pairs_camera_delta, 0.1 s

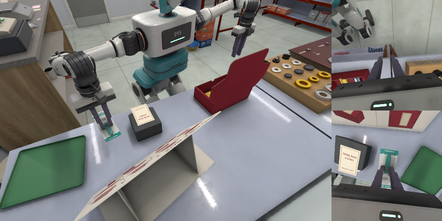R -234 54 622, 2 70 72, -82 42 -39, 22. L 436 -350 978, 3 69 73, 87 -37 31, 32. Base. Camera 603, -3 -69 -73

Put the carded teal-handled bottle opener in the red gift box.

R: position x=+57 y=-23 z=+20 rotation rx=+0.4 ry=-8.2 rz=-9.4 grip=-4 | L: position x=+0 y=+0 z=+0
